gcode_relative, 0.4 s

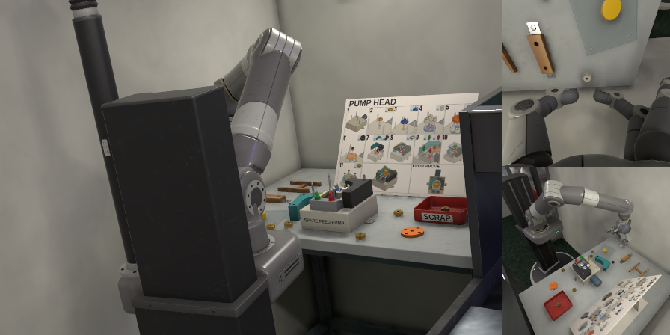R 634 332 104, 4 16 -99, -96 29 1, 23, tips 0 -25 158, 30 125 157, 0 22 160, -30 124 158. Camera -987 -661 597, 84 48 -24, 46 -87 -16

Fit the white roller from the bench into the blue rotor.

G91 G1 X1.0 Y20.2 Z-49.4 A-0.1 B-0.1 C10.6 S23.0
